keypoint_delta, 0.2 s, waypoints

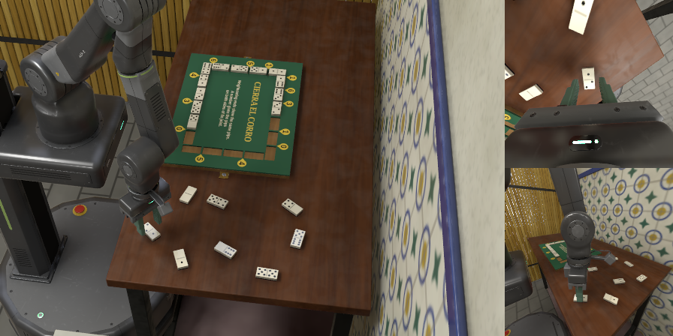R -223 1334 997, 0 100 0, -72 0 -69, 38. Base. Camera 1373, 1 75 66, 100 -1 0

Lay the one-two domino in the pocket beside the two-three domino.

R499520500500501499499501500 B500500500
